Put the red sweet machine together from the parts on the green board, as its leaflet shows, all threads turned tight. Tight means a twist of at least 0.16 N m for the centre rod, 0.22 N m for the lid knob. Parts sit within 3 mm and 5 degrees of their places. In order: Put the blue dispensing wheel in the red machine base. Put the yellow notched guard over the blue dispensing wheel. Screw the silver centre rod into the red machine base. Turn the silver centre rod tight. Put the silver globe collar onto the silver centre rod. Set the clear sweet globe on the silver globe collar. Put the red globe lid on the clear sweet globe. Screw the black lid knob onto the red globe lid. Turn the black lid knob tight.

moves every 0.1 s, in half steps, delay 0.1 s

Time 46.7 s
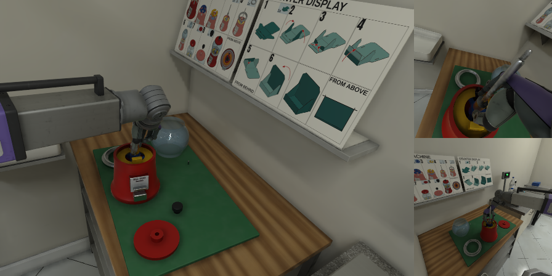C531 R461615420476597490484506599031t515524622i524571623m506570623r492531578l482532571e463564382

hold
hold
hold
Rt500502500
Rt500505500i500496500m501496500
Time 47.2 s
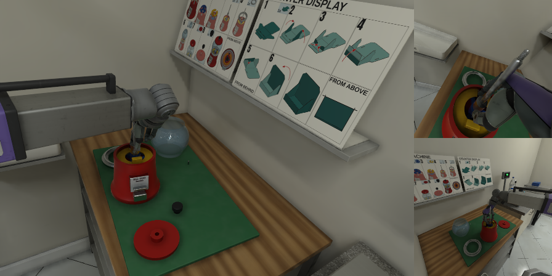C531 R461614420477596488474506596031t515525622i524571623m506570623r492531578l482532571e465564384

hold
Rt499505500i500496500m500496500
R500498498t499500500i500496500m500496500
Ri500496500m500496500
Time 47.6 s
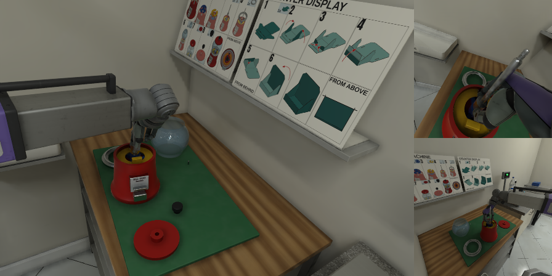C531 R461614420477596488474506596023t515528623i524566623m506565623r492531578l482532571e465564384

Ri500496499m500496500
Ri500495499m500501500
Rm500501500
Rt501508498i500499500m500497499l500500499
Rt501513496i499497499m500494498r500499496l501500497
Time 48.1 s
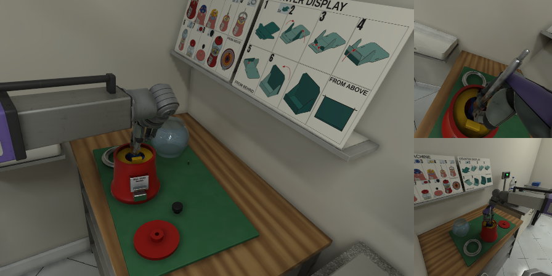C531 R461614420477596488474506596020t515528622i524562623m506563623r492531578l482532570e465564384

Rt501509498i499498500m500496499l502499496
R500498498500502500500t500510497i499497499m500496498r500499496l502499496
R500498498500516500500t500511497i499495499m499495498r500499496l502499496
R500498496500534500500m499494498r500499496l501499496
R502498496500550500500r500499496l501499496
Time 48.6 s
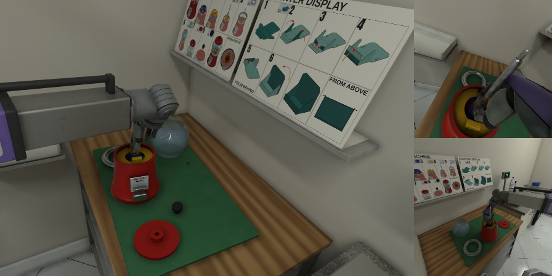C531 R461614420476596489481506598019t515529622i523562623m506563622r492530573l483531565e462564381

R502498496500558500500t502511497r500499496l501500496
R502498494500562498500r500499496
R502498494502564498500t502512496r500499496l500500498
R500498494502568498500t502514495i499494498m500493497r500499496l500500498
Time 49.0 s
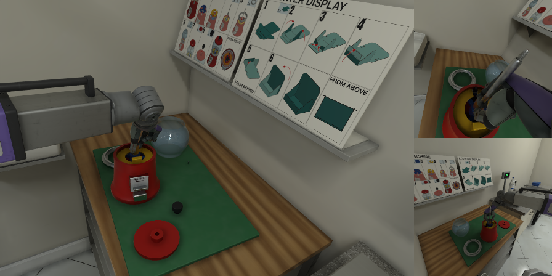C531 R461614420473596500522507597019t515529622i523562623m506563623r492529569l484530560e452564375

R500498494500576500500t501515495i499493498m500492497r500500496
R500498494500586500500t501516495l500501499
R498498494500598498500r500500497l500501499
R496498492500606498500r499500497
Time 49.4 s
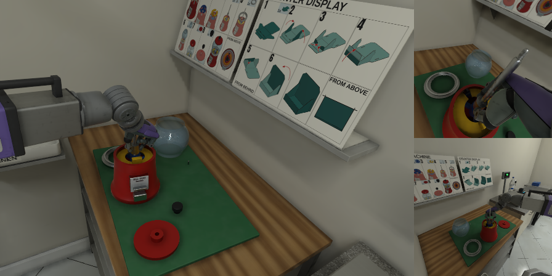C531 R461614420477596514571506570018t515529622i524562622m506563623r492528566l483531557e436564373

R496500494500610500500
R496500494500612500500
R496498496498612498500
R496498496498604498500
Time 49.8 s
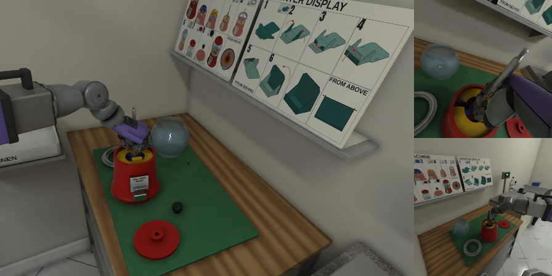C531 R461614419494596526600506501018t515530622i524562622m506563623r492528564l483531557e421564384

R496498496498594500500
R496500496498584500500
R496500498498576500500
R496498498498568500500
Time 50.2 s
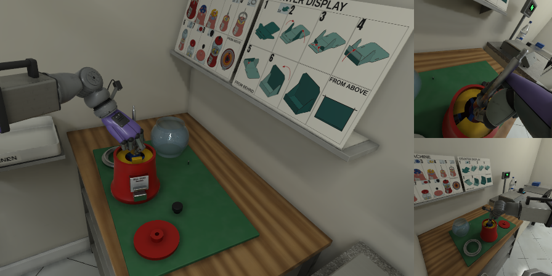C531 R461614419511596524580505441018t515530622i524562622m506563623r492528564l483531557e419564400

R498498498498564502500
R498498498500564502500
R498498498500562500500
R498498498500562500500
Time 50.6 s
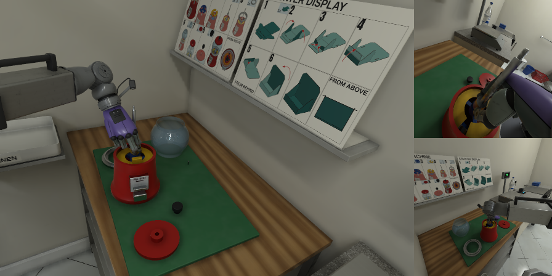C531 R461614419521596517545506411018t515529622i524562622m506563623r492528564l483531557e423564413

R498498500500562500500
R498498500500556502500
R498498498500550502500
R498498498500532502500t501513496i499494499r500501498
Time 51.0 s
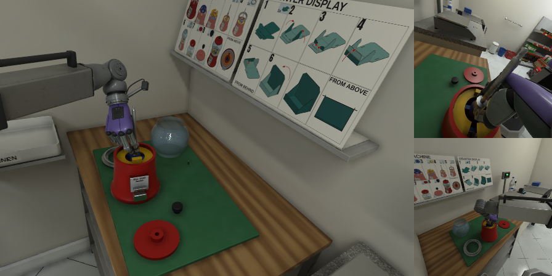C531 R460614420526596507506506400018t515529622i524562622m506563623r492528564l483531557e431564422

Rt501515495
Rt501516494i499493498m499492496
hold
Rr500500499
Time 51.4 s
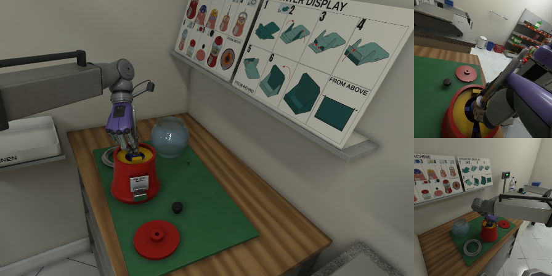C531 R460614419526596504495505400018t515529622i524562623m506562622r492529564l483531556e433564423

R500498496500498500500t500509497i499497499m500496498
R500498496500496500500t500501500i500500501m501500500r499500500
R500498496500492500500t500499500i500501500m500501500r499500500
R500498498500490500500i500501500r500500499
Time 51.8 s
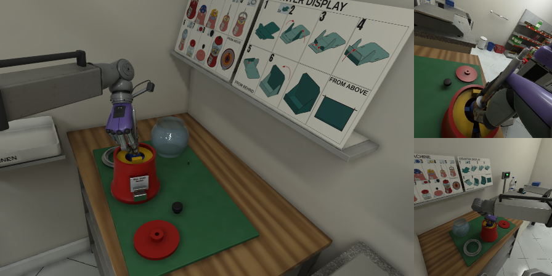C531 R460614419526596504498505400021t515527622i524563623m506563622r492529564l483531556e432564423

R500500498500484500500i500501500m500501500r500500499
R500500496500470500500t499500500i500502500m500502501
R500498496500456500500t500496500i500508500m500505500
R502498494500444500500i500507500m500506501r500500504l500500506
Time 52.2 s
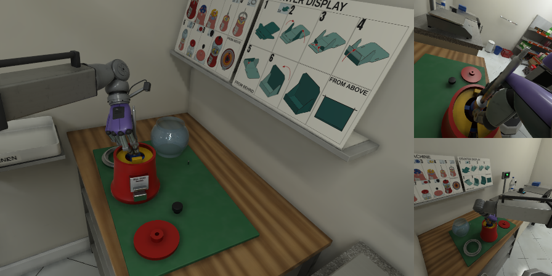C531 R460615419524597509517505402025t515526622i524566623m506566623r492529564l483531556e428565419

R502498496502440500500t500497500m500505500r500501510l500499507
R502498496502438500500t499500500i500501499l500500506
R502496496500438500500t500501500l500500506
R502496496500438498500r499502505l500502507
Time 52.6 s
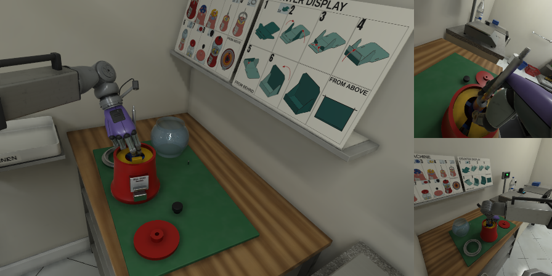C531 R461615419518597518556505418032t515523622i524570623m506570623r492529574l482531564e421564409

R502498496502436500500l500502507
R504498496502434500500l500502504
R504498496502426500500
R504498498502418500500l500500501
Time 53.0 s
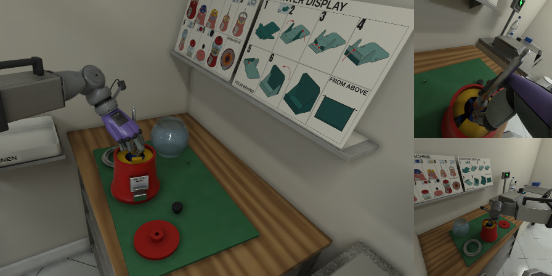C531 R461615419507597524588506452031t515524622i524570623m506570623r491531578l482532570e419564395

R506498498502410500500
R506498498502400500500l500500501
R506498500502392500500
R506496500502388500500
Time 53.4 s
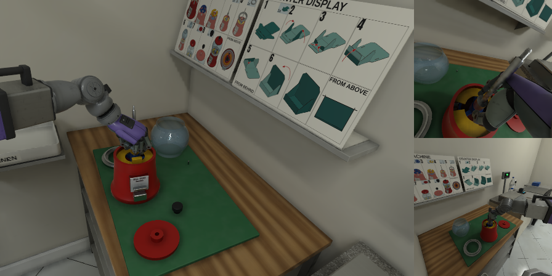C531 R461615419489597523598507518031t515524622i524570623m506570623r491531578l482532570e425564379

R506496502502390500500
R506496502504394500500
R504496504504402502500
R504496504504412502500
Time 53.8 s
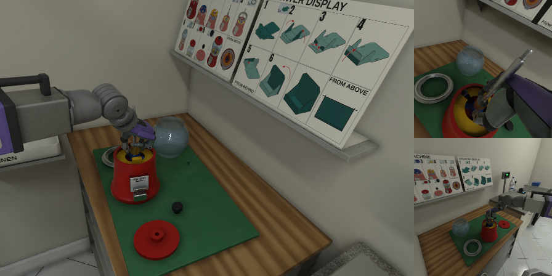C531 R461615420477597510560507580031t515524622i524570623m506570623r491531578l482532570e441564373

R502498504502422502500
R500498502502428502500
R500498502500434502500
R500496502500438502500
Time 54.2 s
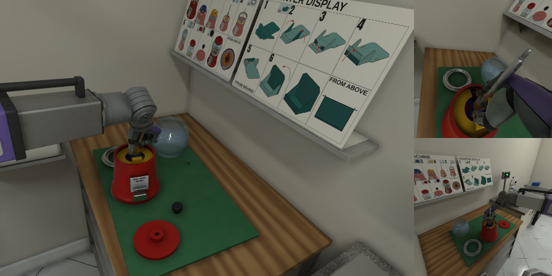C531 R461615420475597497513506599031t515524622i524570623m506570623r491531578l482532570e455564377

R500498502500442502500
R500498500500448502500
R500498500500460502500
hold
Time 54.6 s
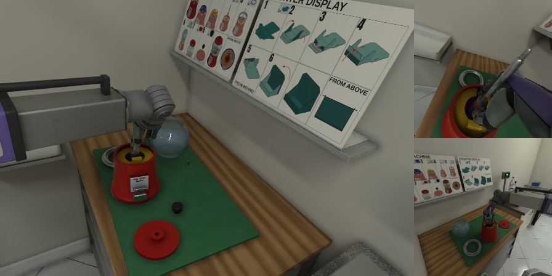C531 R461615420477597488477506597031t515524622i524570623m506570623r491531578l482532570e464564383

R500496500500494502500
R498498498
hold
hold
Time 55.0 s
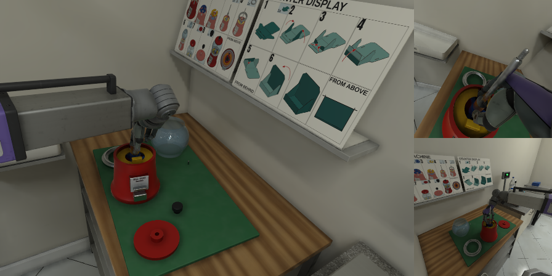C531 R461615420476596488474506596031t515524622i524570623m506570623r491531578l482532570e465564384

hold
Rt500504500i500499500m500497500
Rt500506500i500497500m500495500
hold
Rt500502500i500497500m500495500
Rt500500499i500497500m500495500
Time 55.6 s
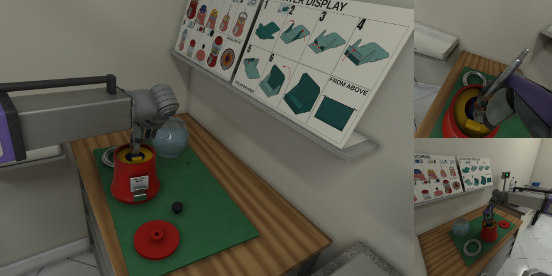C531 R461615420476596488474506596024t515528623i524567623m506566623r491531578l482532570e465564384

Ri500497500m500495500
Ri500497500m500501500
R500498498i500497500m500501500
Ri500497500
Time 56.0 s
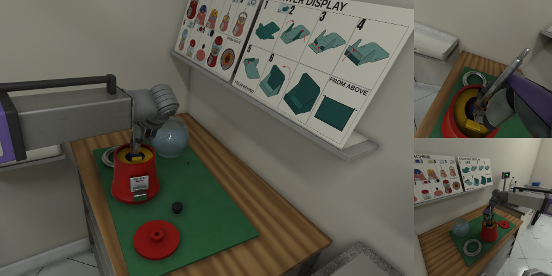C531 R461615420476596488474506596022t515527622i524564623m506564623r491531578l482532570e465564384

Ri500496500
Rt500504499i499499500m500498499
Rt501510498i499497499m500494498r500499497l501500498
Rt501516495i498494498m500492497r500499496l502499496
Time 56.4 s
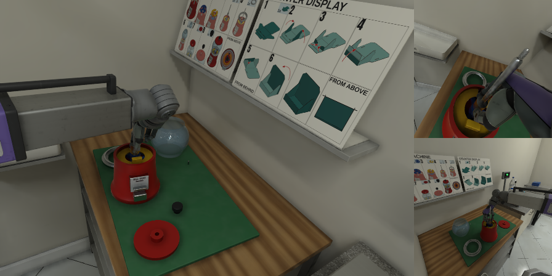C531 R461615420476596488474506596020t515528622i524563623m506563623r491531578l482532570e465564384

Rt501514496r500499496
R500498498500508500500t501511497i499494499m500494498r500499496l502499496
R500498498500526500500r500499496l501499496
R500498496500542500500r500499496l501499496
